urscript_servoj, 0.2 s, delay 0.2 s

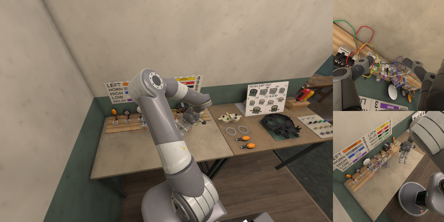R joints -14 48 -66 121 -83 -72 -14, 488 -248 167, 27 13 -95, -46 89 -1, 70, tips 0 -47 175, 30 125 157, 0 46 177, -30 125 157. Torso joints 868. Base. Camera 14 123 889, 64 -29 -71, -41 -91 0
servoj([-0.2530, 0.8400, -1.1578, 2.1103, -1.4441, -1.2623, -0.2444])
rq_move(139)
set_thumb([0.000, -0.047, 0.175])
set_index([0.030, 0.125, 0.157])
set_middle([0.000, 0.046, 0.177])
set_ring([-0.030, 0.125, 0.157])
set_torso([0.868])
set_base([0.000, 0.000, 0.0000])

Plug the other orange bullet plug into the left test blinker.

servoj([-0.0067, 0.8111, -1.1790, 2.1408, -1.4252, -1.3881, -0.4311])
rq_move(137)
set_thumb([0.000, -0.048, 0.174])
set_index([0.030, 0.124, 0.157])
set_middle([0.000, 0.045, 0.177])
set_base([0.000, 0.000, 0.0001])
